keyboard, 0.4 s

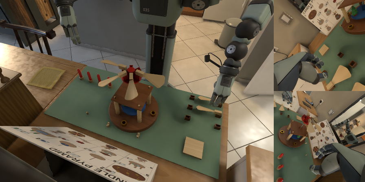R -247 344 588, 0 100 0, 24 0 -97, 31, tips 13 18 105, 20 61 105, 5 61 105, -9 34 56. L 295 525 406, -1 100 1, 37 0 93, 21, tips 13 -22 104, 20 -56 105, 6 -57 105, -8 -34 55. Base. Camera 646, -2 75 66, 100 2 0

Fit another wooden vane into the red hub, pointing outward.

L> d38 f51 s4
